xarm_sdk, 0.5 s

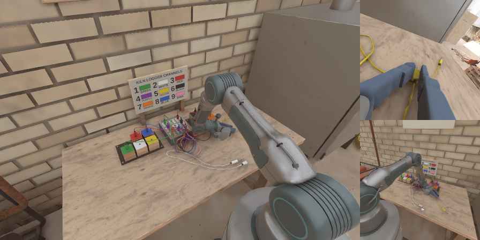R 526 -344 31, -31 -87 -37, -95 29 12, 12. Base. Camera 45 324 760, 66 -40 -64, -54 -84 -3
arm.set_servo_cartesian([526.2, -344.0, 31.3, 162.3, -66.8, -90.7])
arm.set_gripper_position(118)
base.move(0.0, 0.0, 0.0)

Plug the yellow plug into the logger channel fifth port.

arm.set_servo_cartesian([556.4, -284.3, 92.2, 166.5, -51.4, -102.2])
arm.set_gripper_position(0)
